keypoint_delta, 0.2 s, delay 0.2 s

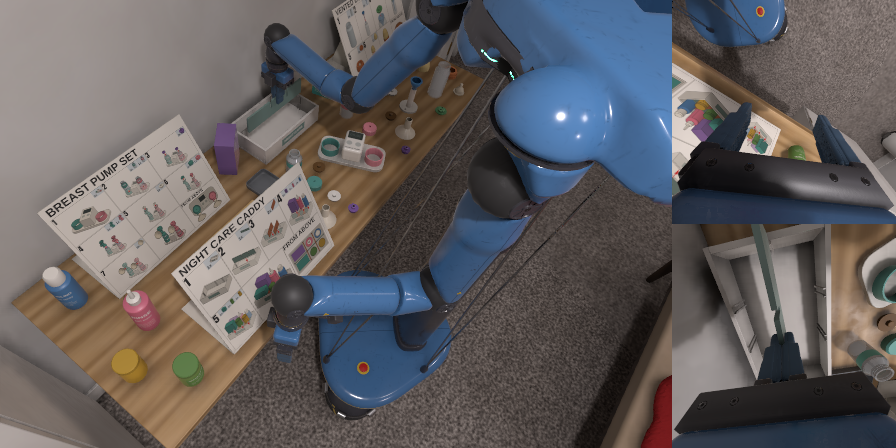R -90 996 1139, 0 100 0, 81 0 -59, 5. L -3 948 319, 0 100 0, -19 0 -98, 84. Base. Camera 1131, 9 83 55, 99 -10 0

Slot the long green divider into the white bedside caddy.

R500506499503500497495500503 L500500499 B500500500
